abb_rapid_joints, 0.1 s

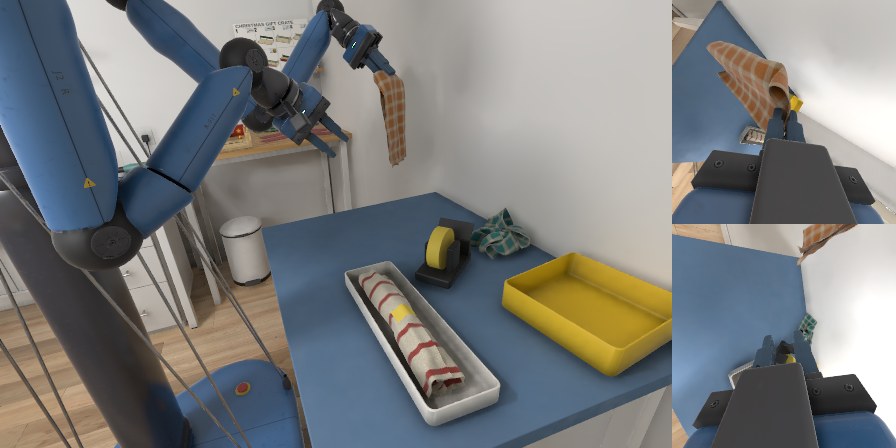R joints -33 -10 141 -7 -85 -68, 426 -20 256, 66 29 -70, 72 4 69, 29. L joints 13 31 107 43 -108 51, 629 196 365, 46 -55 -69, 44 -53 72, 8. Torso joints 712. Base. Camera 275 -688 397, 18 89 -42, 97 -24 -10
T_ROB_R: MoveAbsJ [-33.4,-9.8,140.8,-6.9,-85.4,-67.8], vmax, fine, tool0;
T_ROB_R: g_MoveTo 28.8;
T_ROB_L: MoveAbsJ [13.1,31.4,107.4,42.6,-107.8,51.5], vmax, fine, tool0;
T_ROB_L: g_MoveTo 8.2;
Set_torso [711.8];
Set_base [0.0,0.0,0.0];

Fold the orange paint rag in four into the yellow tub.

T_ROB_R: MoveAbsJ [-33.4,-9.8,140.7,-6.9,-85.4,-67.8], vmax, fine, tool0;
T_ROB_L: MoveAbsJ [13.1,31.4,107.3,42.6,-107.7,51.5], vmax, fine, tool0;
T_ROB_L: g_MoveTo 5.0;
